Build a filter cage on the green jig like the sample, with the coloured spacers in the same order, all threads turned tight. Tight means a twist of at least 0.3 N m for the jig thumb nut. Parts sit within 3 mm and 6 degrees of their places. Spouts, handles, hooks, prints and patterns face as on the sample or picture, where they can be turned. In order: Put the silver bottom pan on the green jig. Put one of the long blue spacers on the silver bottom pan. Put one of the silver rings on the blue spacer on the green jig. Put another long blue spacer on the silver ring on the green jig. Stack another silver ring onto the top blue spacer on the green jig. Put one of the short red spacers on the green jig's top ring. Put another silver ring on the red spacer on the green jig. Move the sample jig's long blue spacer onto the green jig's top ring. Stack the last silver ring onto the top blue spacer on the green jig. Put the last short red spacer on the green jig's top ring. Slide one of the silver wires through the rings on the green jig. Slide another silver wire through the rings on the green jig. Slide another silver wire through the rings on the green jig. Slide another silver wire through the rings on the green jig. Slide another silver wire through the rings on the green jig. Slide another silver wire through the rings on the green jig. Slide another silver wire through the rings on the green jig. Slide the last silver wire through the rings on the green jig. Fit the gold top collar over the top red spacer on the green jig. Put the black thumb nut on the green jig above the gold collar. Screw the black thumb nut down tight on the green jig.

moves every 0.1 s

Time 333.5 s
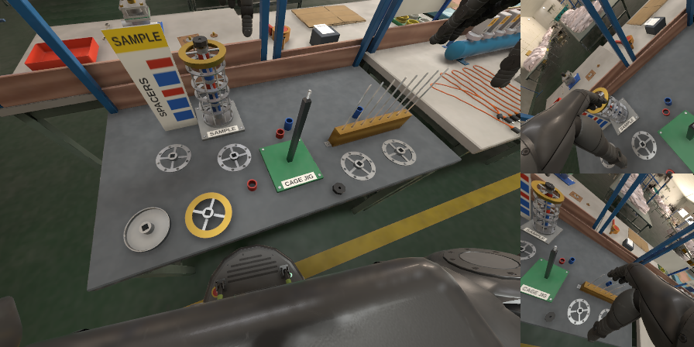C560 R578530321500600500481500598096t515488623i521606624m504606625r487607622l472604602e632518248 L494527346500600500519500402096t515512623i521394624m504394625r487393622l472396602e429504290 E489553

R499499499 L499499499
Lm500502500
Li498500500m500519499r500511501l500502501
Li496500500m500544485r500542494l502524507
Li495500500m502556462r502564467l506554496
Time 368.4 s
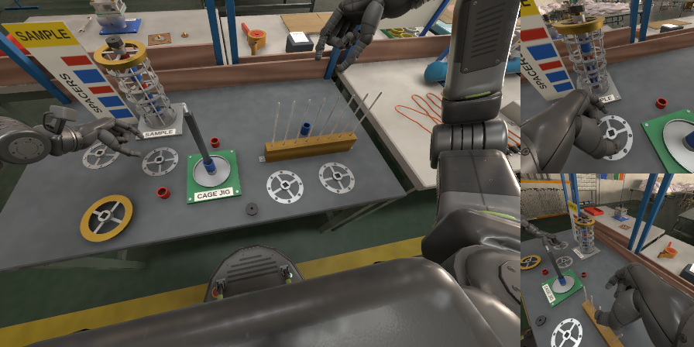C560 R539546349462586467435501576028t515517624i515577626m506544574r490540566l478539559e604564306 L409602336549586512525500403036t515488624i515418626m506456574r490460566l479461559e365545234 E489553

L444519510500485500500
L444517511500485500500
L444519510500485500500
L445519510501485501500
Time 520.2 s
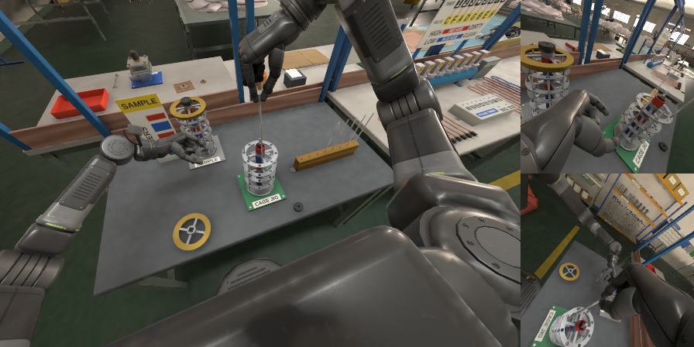C555 R500551340495600499402494481000t515538624i517553626m507544566r490541559l479540553e581555333 L452609349581558487484500401029t515484625i515424625m506456574r490460566l479461560e389591256 E479554

hold
hold
hold
hold
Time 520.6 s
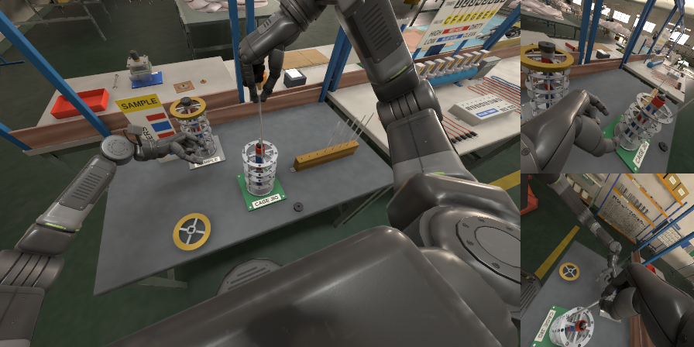C555 R500551340495600499402494481000t515538624i517553626m507544566r490541559l479540553e581555333 L452609349581558487485500401029t515484625i515424625m506456574r490460566l479461560e389591256 E479554

R501499499
Rt502506499
hold
hold
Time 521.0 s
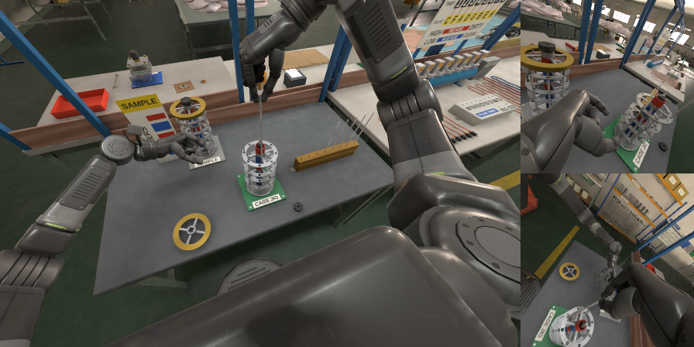C555 R500551340495600499402494481000t516537625i517553626m507544566r490541559l479540553e581555333 L452609349581558487484500401029t515484625i515424625m506456574r490460566l479461560e389591256 E479554

hold
hold
hold
hold
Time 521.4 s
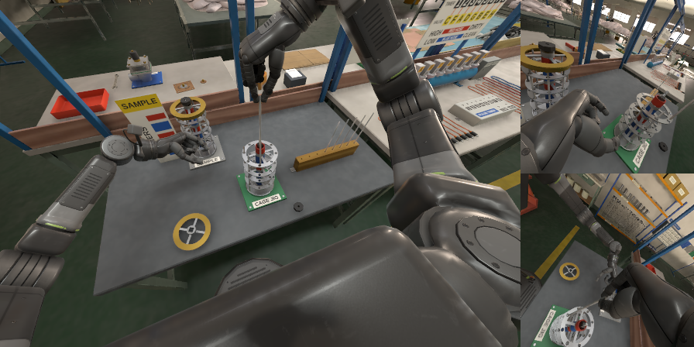C555 R500551340495600499402494481000t516537625i517553626m507544566r490541559l479540553e581555333 L452609349581558487484500401029t515484625i515424625m506456574r490460566l479461560e389591256 E479554

hold
R499499498
hold
R498500499
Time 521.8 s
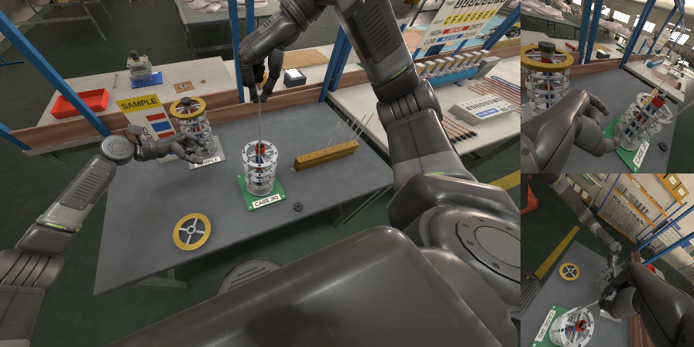C555 R500551340495600499402494481000t516537625i517553626m507544566r490541559l479540553e581555333 L452609349581558487484500401029t515484625i515424625m506456574r490460566l479461560e389591256 E479554

R498501499
hold
R499502499
R500503499
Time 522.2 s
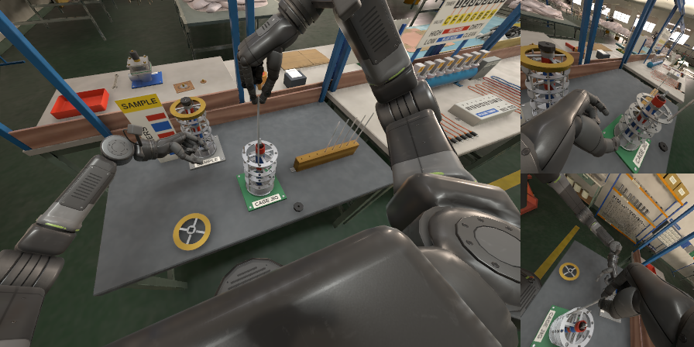C555 R500552340495600499402495481000t516537625i517553626m507544566r490541559l479540553e581555333 L452609349581558487484500401029t515484625i515424625m506456574r490460566l479461560e389591256 E479554

R500504498
R500504498
hold
R500500499
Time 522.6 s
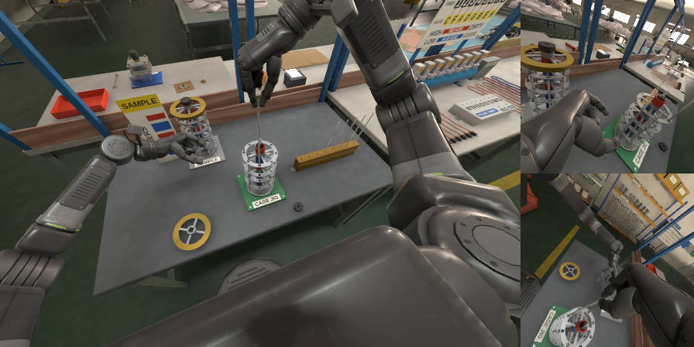C555 R500554340495600499402495481000t516537625i517553626m507544566r490541559l479540553e581557333 L452609349581558487484500401029t515484625i515424625m506456574r490460566l479461560e389591256 E479554

hold
hold
R501502499
R502507499
R502516499
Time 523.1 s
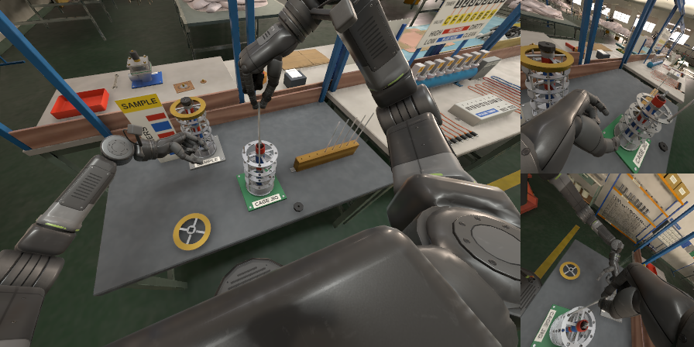C555 R500556340495600499402494481000t516537625i517553626m507544566r490541559l479540553e582557332 L452609349581558487484500401029t515484625i515424625m506456574r490460566l479461560e389591256 E479554

R502523498t500507498i501494498
R502531498
R501535499
R500537499e512516491
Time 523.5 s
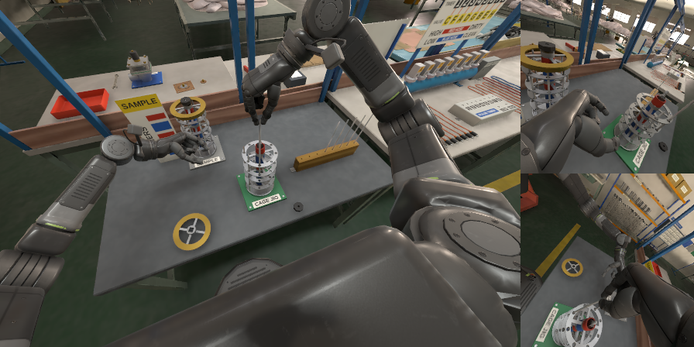C555 R500568340495600499402494481000t515538625i517553626m507544566r490541559l479540553e586564329 L452609349581558487484500401029t515484625i515424625m506456574r490460566l479461560e389591256 E479554

R500537499e511515491
R500538499e511515490
R500538499
R500538499
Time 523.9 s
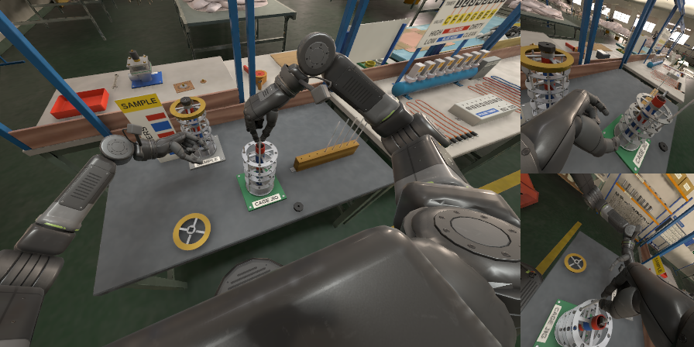C555 R500583340495600499402494481000t515538625i517553626m507544566r490541559l479540553e591569325 L452609349581558487485500401029t515484625i515424625m506456574r490460566l479461560e389591256 E479554

R500538498
R501537499
R500536499
R500533499
